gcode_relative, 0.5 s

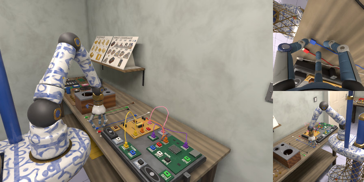R 373 233 29, -1 0 -100, 100 4 -1, 42, tips 0 -39 146, 21 12 148, -21 12 148. Base. Camera 17 -637 588, 57 75 -33, 80 -60 2

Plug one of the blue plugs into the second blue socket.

G91 G1 X0.7 Y-0.2 Z-12.7 A0.0 B0.0 C0.0 S24.6
M100 (index) -9.9 -5.0 -1.8
M100 (middle) 10.0 -6.0 -1.8
